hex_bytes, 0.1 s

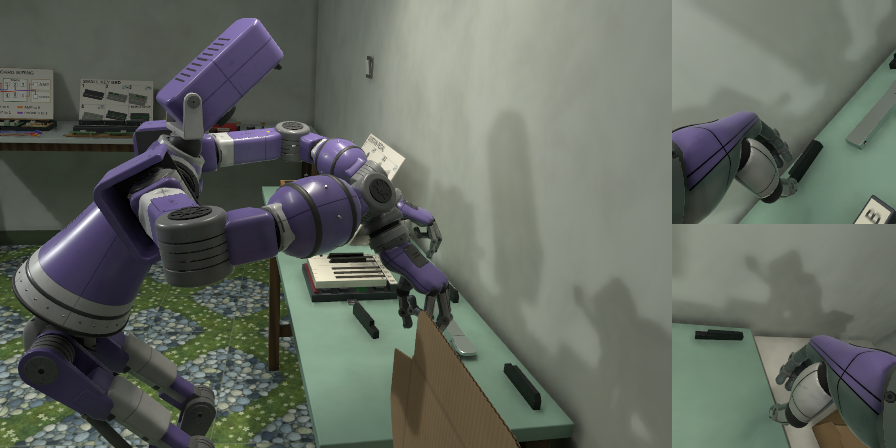R 158 441 827, 0 100 -1, 82 -1 -57, 27, tips 15 26 125, 24 68 126, 6 68 125, -10 40 66. L 233 497 1301, 20 98 -4, -97 20 17, 22, tips 15 -28 124, 23 -65 125, 6 -65 125, -10 -41 66. Base. Camera 1415, 1 32 95, 100 -5 0

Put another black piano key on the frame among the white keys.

800800800800800800B7880080080080080080080080080080080080083F75183E83D7916ACC5E800800800800800800800800800800800800800800800
